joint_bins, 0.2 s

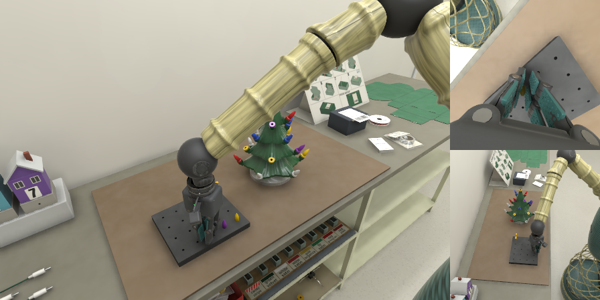R joints 133 -3 56 104 -46 -54 -48, 573 224 916, 0 0 -100, 81 59 0, 12. Torso joints 523. Base. Camera 126 377 1466, 76 -37 -54, -47 -88 -5

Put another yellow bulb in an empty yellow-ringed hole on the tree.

130 132 132 122 132 112 122 0 128 128 128 128
